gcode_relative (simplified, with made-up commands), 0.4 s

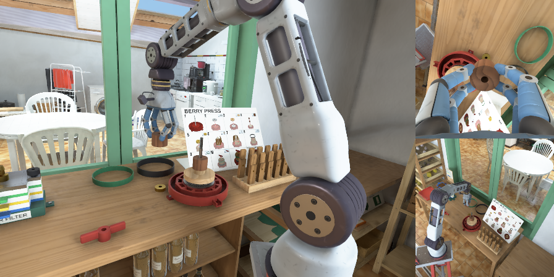R 675 -354 217, 1 0 -100, 87 -49 1, 33, tips 19 -24 146, 18 24 146, -18 24 146, -18 -24 146. Camera 498 414 437, 2 -96 -28, -100 -4 7

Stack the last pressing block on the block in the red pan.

G91 G1 X-91.2 Y-15.4 Z44.7 A0.3 B0.1 C8.4 S18.1
